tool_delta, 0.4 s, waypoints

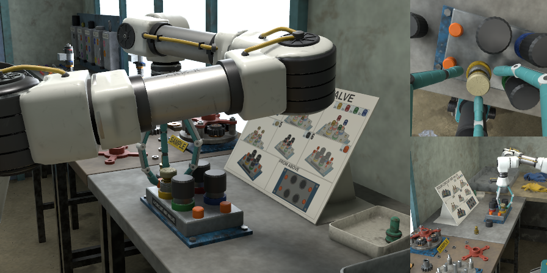R -77 349 1018, 0 100 0, 20 0 -98, 54, tips 0 -34 199, 29 17 200, -29 17 200. Camera 433, 0 25 97, 100 0 0

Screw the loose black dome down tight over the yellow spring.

R501499475500500500502t500499500i501500500m499500500
